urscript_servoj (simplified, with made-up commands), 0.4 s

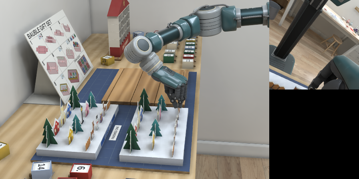R joints 84 9 -93 57 125 -105 -116, 498 36 90, -12 2 -99, -97 21 12, 0, tips 15 40 124, 17 52 126, 6 45 63, -11 43 56, -22 42 51. Torso joints 668. Base. Camera 498 1237 654, 11 -91 -39, -99 -11 -2
servoj([1.4587, 0.1602, -1.6184, 1.0008, 2.1888, -1.8293, -2.0259])
rq_move(255)
set_thumb([0.015, 0.040, 0.124])
set_index([0.017, 0.052, 0.126])
set_middle([0.006, 0.045, 0.063])
set_ring([-0.011, 0.043, 0.056])
set_little([-0.022, 0.042, 0.051])
set_torso([0.668])
set_base([0.000, 0.000, 0.0000])

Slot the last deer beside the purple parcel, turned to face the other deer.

servoj([1.4385, 0.1548, -1.6212, 0.9871, 2.1707, -1.8187, -2.0414])
rq_move(254)
set_thumb([0.017, 0.050, 0.120])
set_index([0.018, 0.041, 0.122])
set_ring([-0.010, 0.043, 0.056])
set_little([-0.022, 0.041, 0.051])
set_base([0.000, 0.000, 0.0001])
